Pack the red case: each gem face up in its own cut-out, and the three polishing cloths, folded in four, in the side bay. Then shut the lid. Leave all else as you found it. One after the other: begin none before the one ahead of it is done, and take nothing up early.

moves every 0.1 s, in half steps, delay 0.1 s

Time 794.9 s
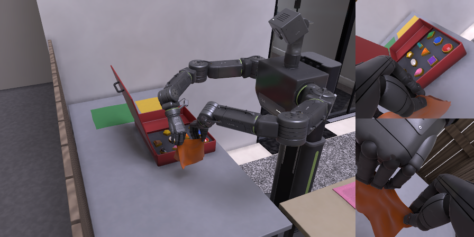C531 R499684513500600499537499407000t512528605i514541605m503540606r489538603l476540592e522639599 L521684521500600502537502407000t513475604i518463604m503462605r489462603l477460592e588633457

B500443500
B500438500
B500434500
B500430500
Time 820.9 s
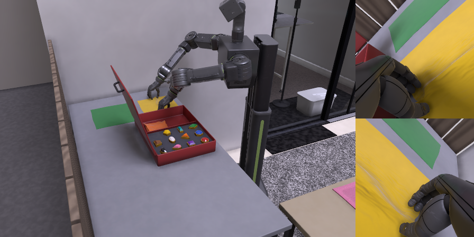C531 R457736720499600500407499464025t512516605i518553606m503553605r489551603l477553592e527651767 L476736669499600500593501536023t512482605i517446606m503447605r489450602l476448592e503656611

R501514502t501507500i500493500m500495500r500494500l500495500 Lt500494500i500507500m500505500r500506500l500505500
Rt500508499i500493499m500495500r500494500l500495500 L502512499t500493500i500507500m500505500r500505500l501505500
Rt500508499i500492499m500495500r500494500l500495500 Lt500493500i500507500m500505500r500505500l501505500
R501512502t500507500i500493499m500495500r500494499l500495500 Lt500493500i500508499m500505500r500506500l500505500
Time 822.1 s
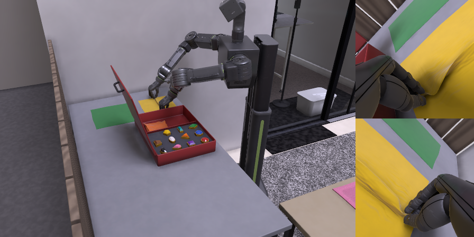C531 R457736720499600500407499464000t512529605i519540605m503539605r489539602l477540592e527651767 L476736669499600500593501536000t512472605i518460605m504459605r489461602l477461592e503656611

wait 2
R501506502t502517494i498491496m501497498 L500506497t502480493i498510496m500505498
R501500502t503519493i498490496 L500502497t502478491i498511495m500506497
R501492502 L500494497
R501484502t502518493m500495498 L502484499t503479492e497482502
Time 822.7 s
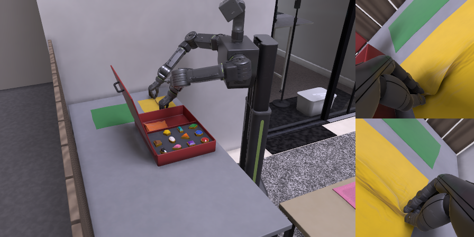C531 R456736720499600500407499464000t512531604i521538604m504540605r489539602l477540592e527651768 L476736669499600500593501536000t513469605i519460605m503460605r489461602l477461592e503656611

R503474500 L503474498t502479492e495468506
R504464499 L504466499e494458502
R504458499 L503460498e494456502
R504458499500498500500t502518493 L504458499e495454504
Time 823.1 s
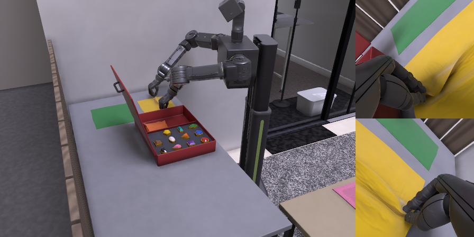C531 R457731721499600500407499464000t512531604i521538604m503539605r489539602l477540592e529648769 L476731669499600500593501536000t514468605i521459605m503461605r489461602l477461592e502651611

R503468500 L503466498
hold
hold
R502498499
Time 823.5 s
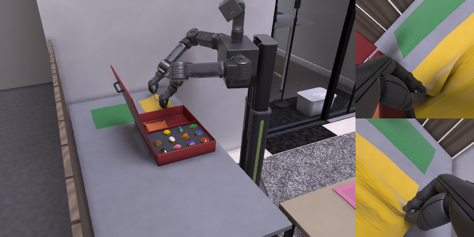C531 R457727721499600500407499463000t513532604i521538604m503539605r489539602l477540592e530646770 L476727669499600500593501536000t514468605i521459605m503461605r489461602l477461592e502646612

hold
L502502499
R502496499 L502498499
R500482497 L504482499e499480506
R500462497 L504464499e498462504
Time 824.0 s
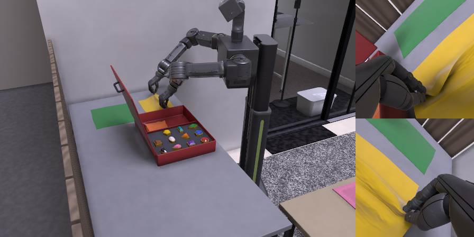C531 R457726721499600500407499463000t513532604i521538604m503539605r489539602l477540592e530646770 L476726669499600500593501536000t514468605i521459605m503461605r489461602l477461592e502646612

R503448498500502500500e506486505 L504448499e498448501
R504442499e517478513 L504442499500502500500e499448496
R507442500500502500500e518478511 L503442498e501448494
R507444500500502500500e518478511 L503446498499504498500e502450496
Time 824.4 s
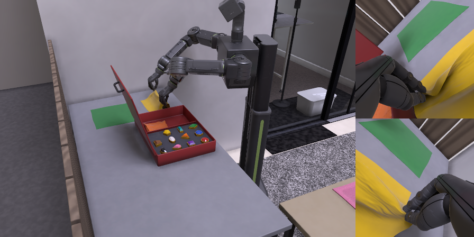C531 R457718721499600499407499464000t513532604i521538604m503539605r489539602l477540592e532643772 L477718669499600500593501536000t514468605i521459605m503461605r489461602l477461592e502638611

R510450500500504500500e518482511 L503450498e502456493
R511456502500504500500 L504456499500504500500e503460490
R513462501500504500500 L504462499500504500500e502470493
R514466502500506500500 L506466498500506500500e503470490
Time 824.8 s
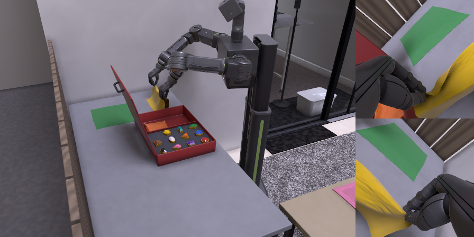C531 R458711721499600500406499466000t513532604i521538604m503539605r489539602l477540592e535640774 L477710669499600500594501534000t514468605i521459605m503461605r489461602l477461592e502632610

R518470501500508500500 L506472498500508500500e502478489
R522474503500510500500 L506474495500508500500
R530474503500510500500 L508476494500512500500
R534476502500512500500 L511476494500514500500
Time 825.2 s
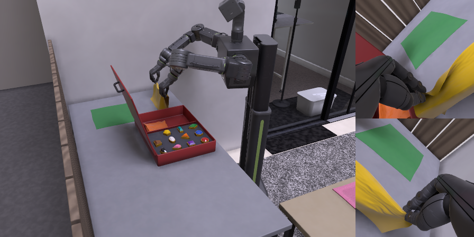C531 R461706722499600499405499470000t513532604i521538604m503539605r489539602l477540592e538639775 L478706669499600500595501530000t514468605i521459605m503461605r489461602l477461592e502629608

R541478502500516500500 L511478494500516500500e504474485
R547482503500518500500 L514480495500518500500e506468488
R552484504500520500500 L514484495500520500500e507462490
R555486504500522500500 L514486495500522500500e508462491
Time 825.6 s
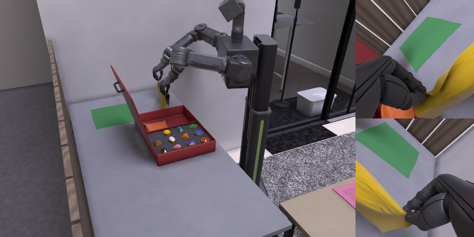C531 R467703722499600499403499477000t513532604i521538604m503539605r489539602l477540592e542639777 L479703669499600500597501523000t514468605i521459605m503461605r489461602l477461592e503626607

R558488502502524499500 L516490495500524500500e508464491
R558492502502524499500 L515492494500524500500e510466493
R544496502
R527500500500510500500
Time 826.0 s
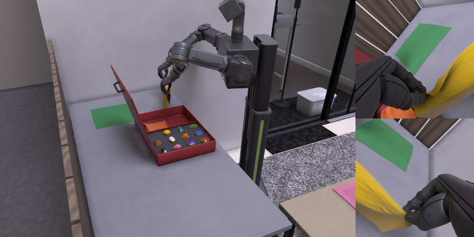C531 R476701723499600500400499490000t513532604i521538604m503539605r489539602l477540592e550641780 L481701668499600500600501510000t514468605i521459605m503461605r489461602l477461592e504619605

hold
L502502499
hold
hold
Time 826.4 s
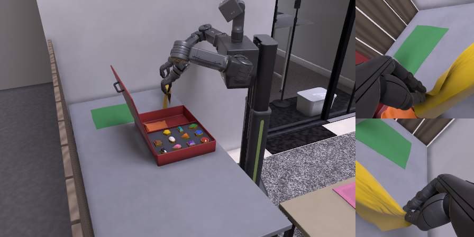C531 R477701723499600500400499492000t513532604i521538604m503539605r489539602l477540592e550641780 L481701668499600500600501508000t513468605i521459605m503461605r489461602l477461592e504619605

hold
R502500499
hold
hold
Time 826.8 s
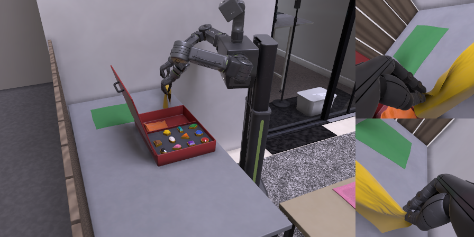C531 R477701723499600500400499492000t513532604i521538604m503539605r489539602l477540592e550641780 L481701668499600500600501508000t513468605i521459605m503461605r489461602l477461592e504619605

hold
hold
hold
hold
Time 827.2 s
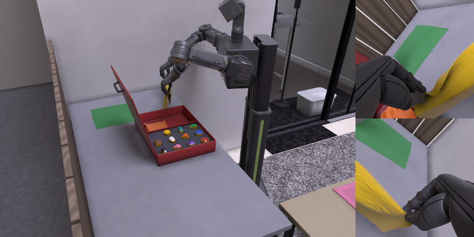C531 R477701723499600500400499492000t513532604i521538604m503539605r489539602l477540592e550641780 L481701668499600500600501508000t513468605i521459605m503461605r489461602l477461592e504619605

hold
hold
hold
hold
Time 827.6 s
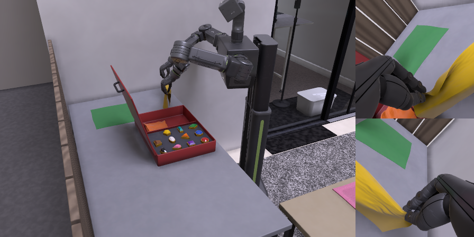C531 R477701723499600500400499492000t513532604i521538604m503539605r489539602l477540592e550641780 L481701668499600500600501508000t513468605i521459605m503461605r489461602l477461592e504619605

hold
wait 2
R490514497 L490514497
R478526497 L479526495500502500500
R468536497502500499500 L468536494
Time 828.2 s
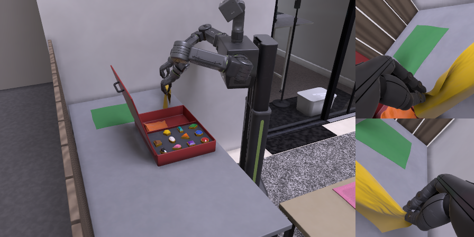C531 R476702723499600500400499492000t513532604i521538604m503539605r489539602l477540592e549641780 L480702668499600500600501508000t513468605i521459605m503461605r489461602l477461592e504620605

R462540496 L462540493
R462542496 L461542494
R461540494 L461540494
R461540494 L461542494
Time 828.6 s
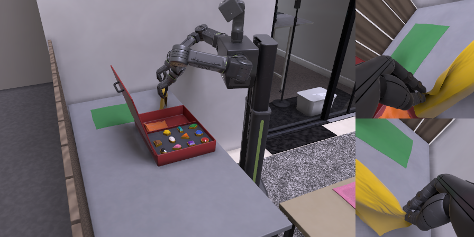C531 R471708723500600500400500492000t513532604i521538604m503539605r489539602l477540592e544641778 L475708668500600500600500507000t513468605i521459605m503461605r489461602l477461592e503623605

R459538495 L460540492e491548492
R459538495 L458540494e491552492
R458538494 L458538494e492558489
R458536494 L455538493e493562488
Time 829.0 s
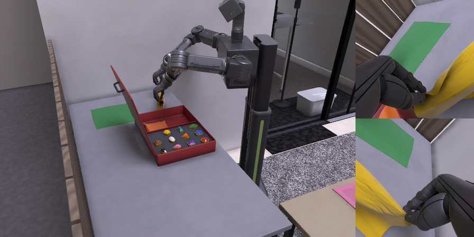C531 R463714722500600500400500492000t513532604i521538604m503539605r489539602l477540592e536643774 L468714667500600499600500507000t513468605i521459605m503461605r489461602l477461592e501632604

R456536495 L455538493e496554491
R456536495 L455536493e496556491
R454534494e456508470 L455536493e500558493
R454534494e459504471 L455536493
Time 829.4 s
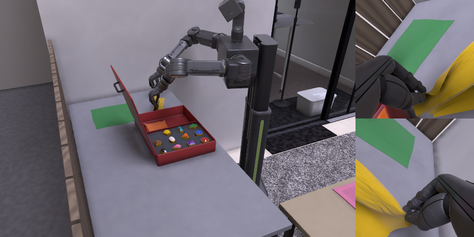C531 R456720721500600500400500492000t513532604i521538604m503539605r489539602l477540592e530644770 L460720666500600499600500507000t513468605i521459605m503461605r489461602l477461592e501641603

R452532496 L454534494
R452532496 L452534493e502544509
R452532496 L451532494e505550504
R452532496 L451532494
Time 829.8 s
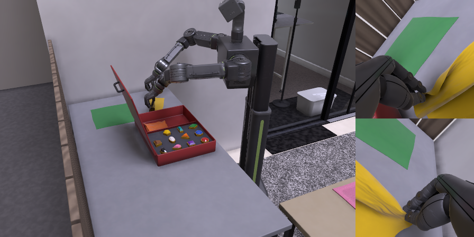C531 R450724721500600500400500492000t513532604i521538604m503539605r489539602l477540592e525645766 L454724666500600499600500507000t513468605i521459605m503461605r489461602l477461592e501646603

R451530494 L451532494
R449530495 L448532494
R449528495 L448530494e508548521
R446528495 L446528495e513554521
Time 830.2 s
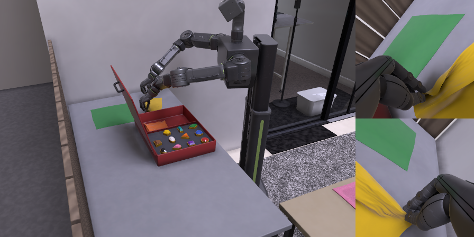C531 R441730720500600500400500492000t513532604i521538604m503539605r489539602l477540592e517648759 L445729665500600500600500507000t513468605i521459605m503461605r489461602l477461592e502654606

R449526495 L450528492e514556522
R462518496 L464522494
hold
R493504498
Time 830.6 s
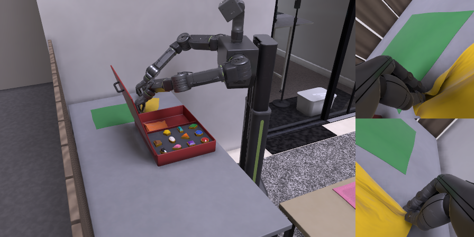C531 R434733720500600500400500492000t513532604i521538604m503539605r489539602l477540592e513650754 L438733665500600500600500507000t513468605i521459605m503461605r489461602l477461592e504661609

hold
hold
L500500497
Lt501481492l500499500
R499504498t501510496i496498499m501501499r500505501l498505501 L498504497t501489495i496504498m500498500r500495501l499495501
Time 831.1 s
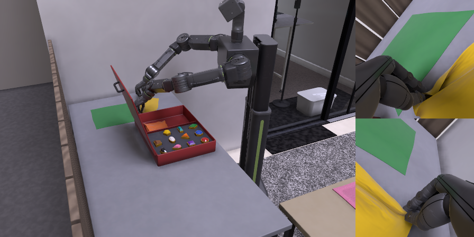C531 R434733720500600500400500492000t513532604i521538604m503539605r489539602l477540592e513650754 L438733665499600500600501507000t513468605i521459605m503461605r489461602l477460592e504661609

R496506498t500496499i497510501m500512500r499515502l498514501 L496506498t500503499i497492501m500488501r499488501l498486501e504514505
R492508499t500487501i498519501m500522502r500521501l499519500 L490508497t500514500i498482500m500478502r500481500l499481501e506518508
R488506497t501484501i498520500m500517500r501514500l501517499 L488506497t500516500i499482499m500482500r500486500l501483499e507520510
R485502496t500489501m500510500r501508499l501509499 L483504497r501492499e506516515
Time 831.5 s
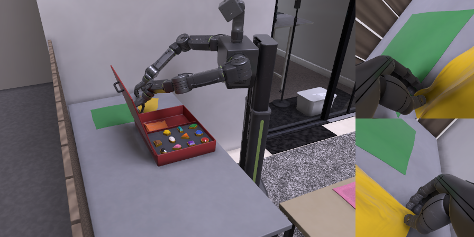C531 R433734720500600500400500492016t512525604i519552606m503555606r489556603l475556593e512651753 L437734664500600500600500507016t513475604i518447606m503445606r489446603l475444593e505663610

R482500496i499506500r501504499l501505499 L483502497t500505500r501494499l501495499e506516515
R479500498t500499500 L480502497t500501500i500499500e507514520
R478500497 L478500497r500497500e508514521
R475500496 L476502498
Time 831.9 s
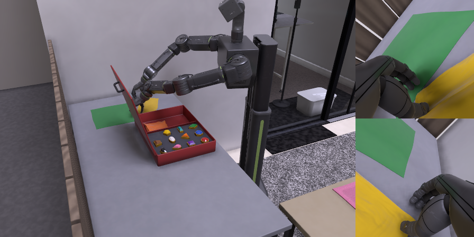C531 R429734719500600500400500492031t513517604i517561606m503561606r490561602l476563591e510651750 L433734664500600500600500507031t513483604i518439605m503439605r490439602l476437592e506666613

R473498497t500498500i500502500m500502500r500502500l500502500 L475498496t500503500i500497500m500497500r500497500l500497500
R476482495t500496500i500504500m500505500r500505500l500504500 L478484497t500504500i500496500m500496500r500496500l500495500
R483466497 L483466497
R493450498 L493450498m500498500
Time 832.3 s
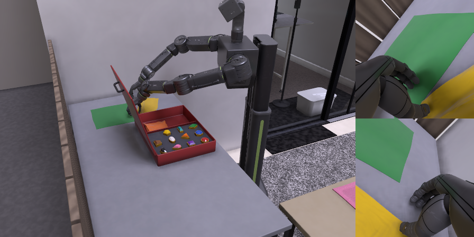C531 R425732719500600500400500492038t513514604i517565606m503565606r490565602l476567591e508651747 L430732664500600500600500507038t513486604i518435605m503435605r489435602l476433592e506666616

R505442496e507462517 L503442498
R519438499e516456528 L519438499
R530438500 L530440500
R527454500 L527454500
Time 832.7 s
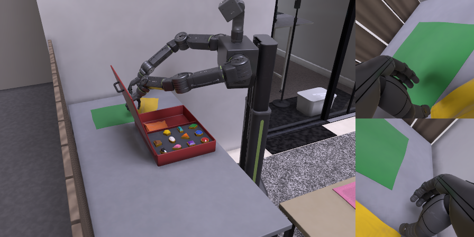C531 R427723719499600500400499492039t512514604i517565606m503566606r490566602l476567591e510645751 L431723664499600500600501507039t513486604i518435605m503435605r489435602l476432592e504661611

hold
R510490500500500500500
hold
hold
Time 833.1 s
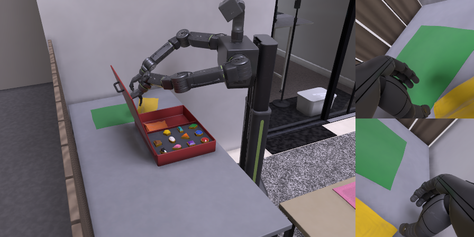C531 R429720719499600500400499492039t512514604i517565606m503566606r490566602l476567591e512643753 L433720664499600500600501507039t513486604i518435605m503435605r489435602l476432592e504660608

hold
B501500500
B507500500
B517500500
B524500500
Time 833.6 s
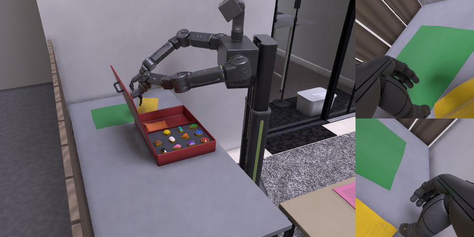C531 R428719719499600500400499492039t512514604i517565606m503566606r490566602l476567591e509643753 L432719664499600500600501507039t513486604i518435605m503435605r489435602l476432592e501660608

B522500500
B512500500
hold
hold
